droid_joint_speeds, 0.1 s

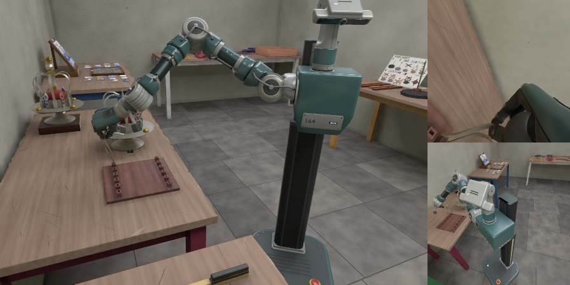R joints 15 123 -57 97 53 -49 66, 247 -750 899, -42 -41 -81, 60 -79 9, 0, tips 15 36 125, 17 51 125, 6 45 63, -10 41 57, -21 41 51. Torso joints 579. Base. Camera 1107 -163 1308, -90 -18 -40, -21 98 3

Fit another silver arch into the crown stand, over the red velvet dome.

[0.01, -0.04, -0.02, 0.01, -0.06, -0.02, 0.05, 1.00, 0.000, 0.000, 0.000, 0.000, 0.000, 0.000, 0.000, 0.000, 0.000, 0.004, 0.010, -0.011, 0.000, 0.000, 0.000, 0.085, 0.000, 0.000, 0.00]
